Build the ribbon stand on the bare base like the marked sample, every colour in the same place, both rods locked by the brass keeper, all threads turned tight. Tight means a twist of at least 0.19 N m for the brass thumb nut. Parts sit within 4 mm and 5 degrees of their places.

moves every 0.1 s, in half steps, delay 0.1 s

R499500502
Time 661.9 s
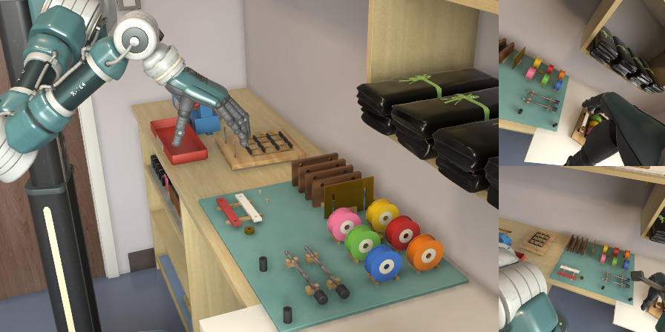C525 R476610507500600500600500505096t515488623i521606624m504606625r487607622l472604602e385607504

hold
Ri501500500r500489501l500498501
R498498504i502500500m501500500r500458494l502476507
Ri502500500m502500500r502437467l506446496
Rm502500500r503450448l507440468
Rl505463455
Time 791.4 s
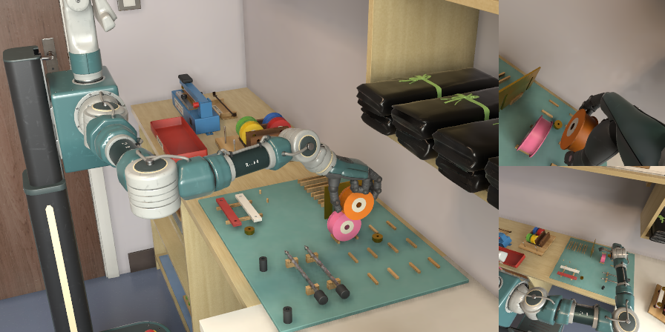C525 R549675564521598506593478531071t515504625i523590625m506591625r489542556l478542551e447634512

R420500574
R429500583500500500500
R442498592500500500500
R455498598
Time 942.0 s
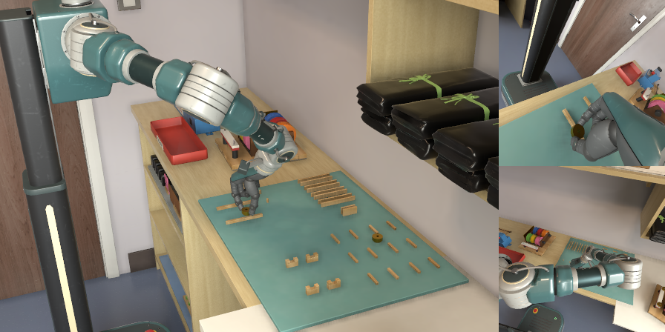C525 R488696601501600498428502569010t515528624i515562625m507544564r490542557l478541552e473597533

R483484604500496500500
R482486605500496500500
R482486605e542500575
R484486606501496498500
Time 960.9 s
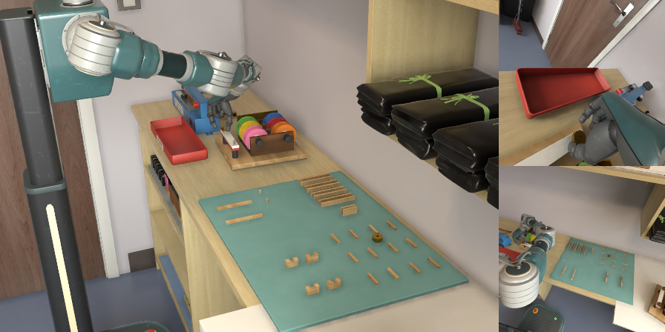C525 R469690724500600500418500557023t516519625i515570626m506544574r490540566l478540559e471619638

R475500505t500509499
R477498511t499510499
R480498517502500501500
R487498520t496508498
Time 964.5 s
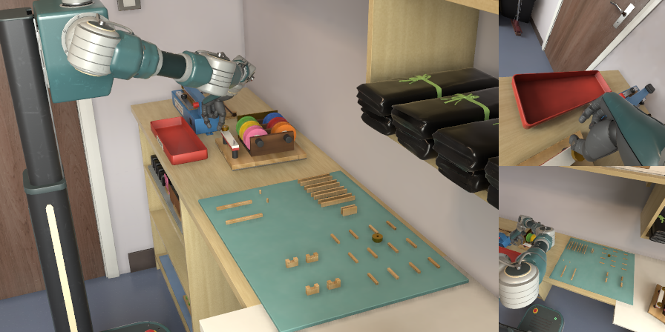C525 R464690725500600499418500558013t519529624i515570626m506544574r490540566l478540559e470619638

R497500510t496498500
R499500511t497496500
R502500510t497494501
R504500509t497493501
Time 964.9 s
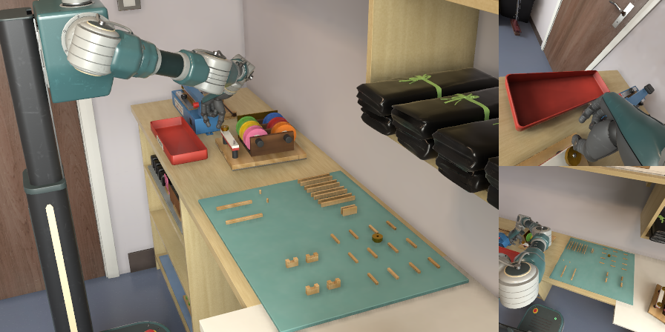C525 R464690729500600499418500558011t514530623i515570626m506544574r490540566l478540559e468619642

R505500507t498493501
R506500505t498492501
Rt499492501
R504500497t499491501
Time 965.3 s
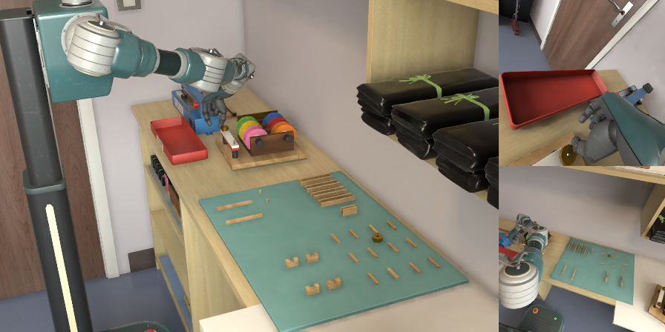C525 R465690731500600499418500558014t514528623i515570626m506544574r490540566l478540559e465619645

Rt499490501
hold
R504500496t499489502
R509500496t499488502
R513500496
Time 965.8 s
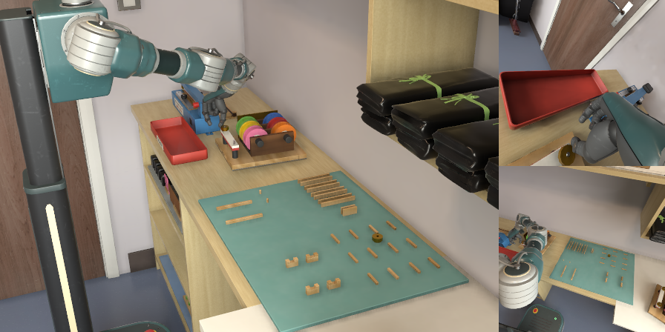C525 R465690731500600499418500558015t515527623i515570626m506544574r490540566l478540559e464618646

R516500495501502498500t498487501
R517500493t498486501
R518500491t498485501
R519502489
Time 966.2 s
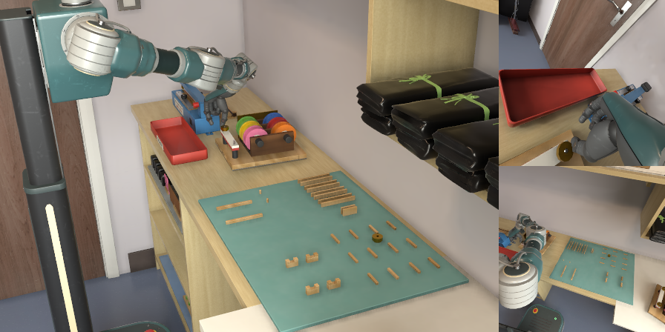C525 R466690731500600500419500558014t515528624i515570626m506544574r490540566l478540559e464618647

R519502485t500483502
R518502482t501482502
R516502481
R509500482t505488500
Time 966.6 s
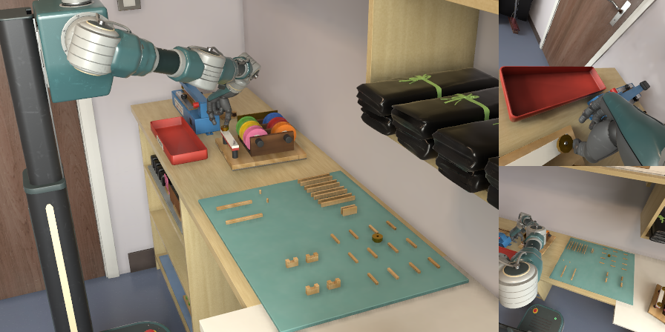C525 R469690730501600500418501558022t511520625i515570626m506544574r490540566l478540559e464618646

R498498486t502505499
R497498487t501511499
R497498487t500512499
R496498489
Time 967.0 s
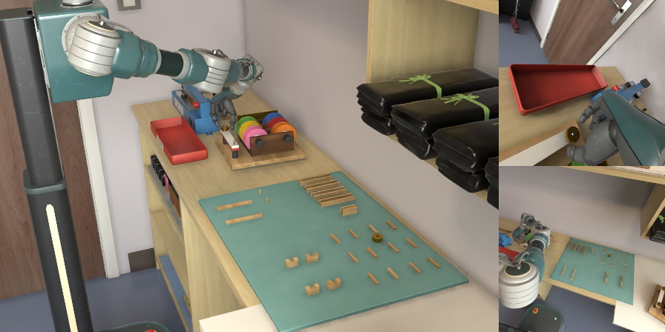C525 R471690727501600500419501558026t515516625i515570626m506544574r490540566l478540559e467619643

R497500492t501506500
hold
Rt502505500
hold
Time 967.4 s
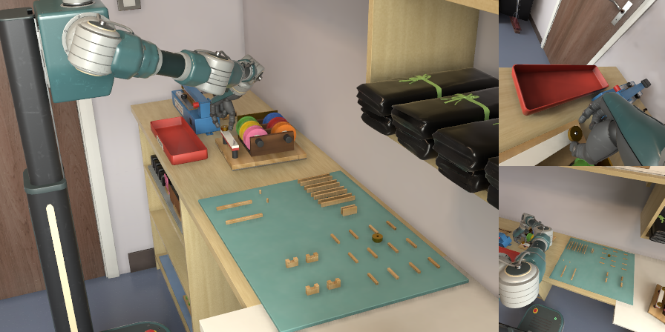C525 R471690726501600500419501558021t513521625i515570626m506544574r490540566l478540559e469619641

R496498498t503505499
R501498498t504506499
R506498496
R505498489
R502496483
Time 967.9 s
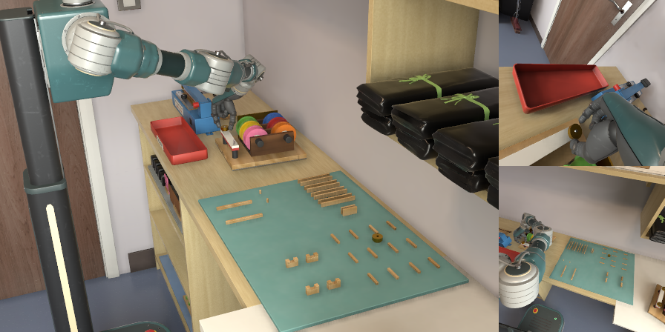C525 R472690726500600500419501558017t515524624i515570626m506544574r490540566l478540559e469619641

hold
Rt499498500
R498500499
Rt499497501
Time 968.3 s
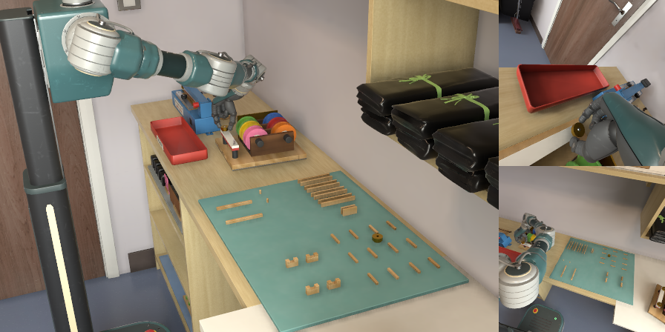C525 R473689724501600500419501558016t516526624i515570626m506544574r490540566l478540559e471619638

hold
Rt499499500
Rt499504500i499496500
Rt500506500i500495500
Ri500494500
Rt500505500i500494500
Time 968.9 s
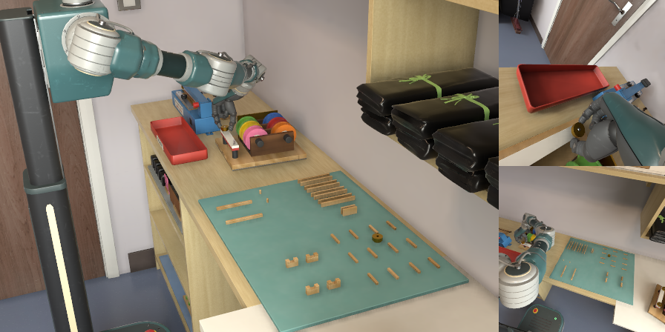C525 R473690724500600500419501558014t515527625i515568626m506544574r490540566l478540559e470619638

Rt500505500i500499500
Rt500509497i501489497
Rt502525490i504473489m500500497r500500498l501500498
Rt504538481i508460479r500500497
Rt505540479i509458476m500500497l501500497
Ri509458476m500500497r500500497
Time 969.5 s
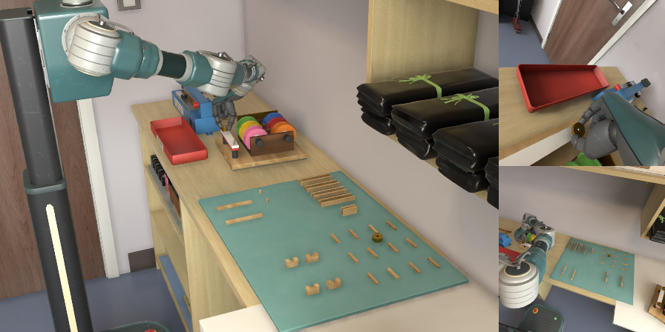C525 R473690724500600500419501558007t516532624i515564625m506544571r491540563l479540558e470619638

Rm500500497r500500497l500500498
Rm500500497l500500498
Rt504539479m500500497r500500497l500500498
hold
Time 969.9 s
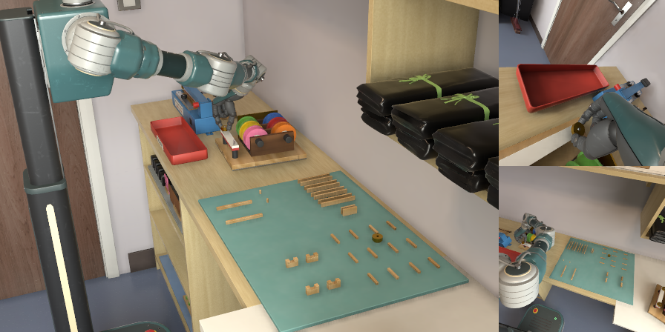C525 R473690724500600500419500558007t516532624i515565625m506544568r491540560l479540555e471619638

Rm500500497r499501497l500501498
R497498496
Rm500500497l500501498
hold
Rm500501498r500501499l500501499
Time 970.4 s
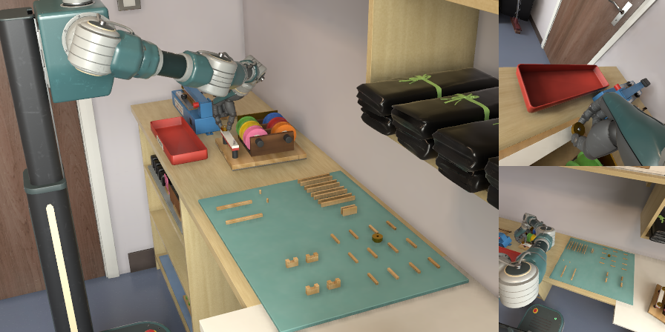C525 R473690724500600500419500558007t516533624i515565625m506544564r490541557l478541552e471619638

hold
hold
R496496498500508500500r500502499
R496496498500524500500e521496472
R497498496500536500500
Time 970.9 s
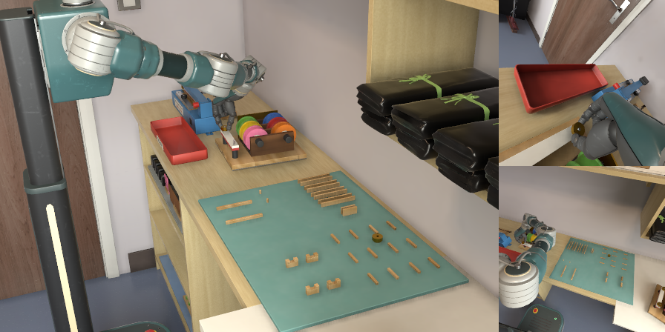C525 R473690724500600500422500562007t516532624i515565625m506545562r490543556l478542551e471619637

R497498496500538500500
R496496498501538498500
R498496499501538498500e515508465
R500496500500538500500
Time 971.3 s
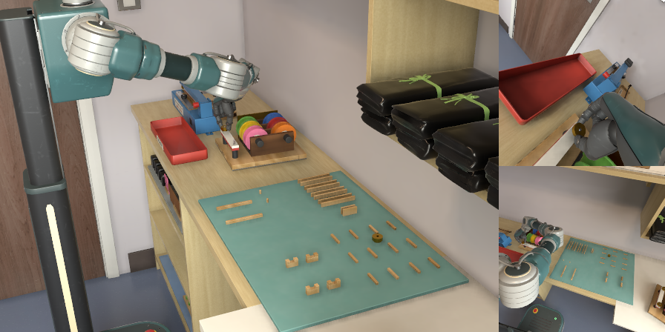C525 R472690723501600500442501582007t510533623i516564625m506545562r490543556l478542551e477619629

R500496500500538500500e508510475
R502496501501538498500t514538480
R503496499501540498500e503516477
R503496499501540498500t517539480
